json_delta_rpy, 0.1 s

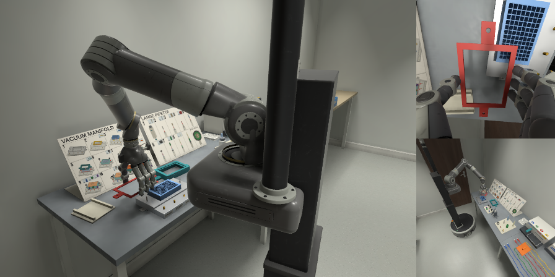R 578 -112 895, 0 1 -100, -99 13 0, 107, tips 0 -66 176, 30 64 178, 0 64 178, -30 64 178. Base. Camera -165 668 1467, 42 -84 -34, -89 -45 -1

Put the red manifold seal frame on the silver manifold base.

{"arm": {"position": {"x": -16.3, "y": -17.4, "z": -2.0}, "rotation": {"roll": 0.1, "pitch": -0.2, "yaw": -0.9}, "grip": 0.61}}
